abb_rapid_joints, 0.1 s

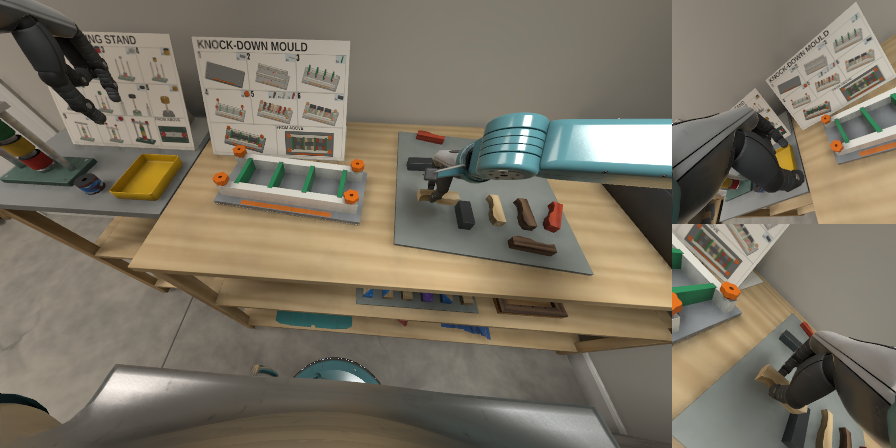R joints 110 48 -109 119 52 -68 84, 526 -189 912, -1 0 -100, 100 -2 -1, 4, tips 15 33 124, 15 60 126, 7 44 65. L joints 120 75 -76 119 79 -96 55, 466 363 1125, 1 0 -100, -97 -25 -1, 26, tips 15 -18 124, 15 -76 125, 6 -43 74. Torso joints 248. Base. Camera 164 5 1291, 57 4 -82, 7 -100 0
T_ROB_R: MoveAbsJ [109.8,47.9,-109.3,119.1,52.2,-68.0,83.5], vmax, fine, tool0;
T_ROB_R: g_MoveTo 4.4;
T_ROB_R: Set_thumb [15.1,32.6,123.9];
T_ROB_R: Set_index [15.5,60.4,125.6];
T_ROB_R: Set_middle [6.9,43.6,64.7];
T_ROB_L: MoveAbsJ [119.7,74.6,-75.7,119.1,78.8,-96.3,55.0], vmax, fine, tool0;
T_ROB_L: g_MoveTo 26.1;
T_ROB_L: Set_thumb [15.2,-18.3,124.2];
T_ROB_L: Set_index [15.4,-75.5,125.5];
T_ROB_L: Set_middle [6.3,-43.4,73.8];
Set_torso [248.4];
Set_base [0.0,0.0,0.0];

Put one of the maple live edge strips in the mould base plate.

T_ROB_R: MoveAbsJ [112.8,47.8,-109.9,115.6,59.4,-55.9,64.0], vmax, fine, tool0;
T_ROB_R: g_MoveTo 0.0;
T_ROB_R: Set_thumb [16.2,47.3,119.0];
T_ROB_R: Set_index [18.5,45.0,120.6];
T_ROB_R: Set_middle [6.8,44.6,63.5];
T_ROB_L: MoveAbsJ [119.8,74.5,-75.6,119.1,78.9,-96.3,55.0], vmax, fine, tool0;
T_ROB_L: g_MoveTo 26.0;
T_ROB_L: Set_thumb [15.3,-18.0,124.2];
T_ROB_L: Set_index [14.7,-75.9,125.4];
T_ROB_L: Set_middle [6.3,-43.3,73.2];
Set_base [0.0,0.1,0.0];
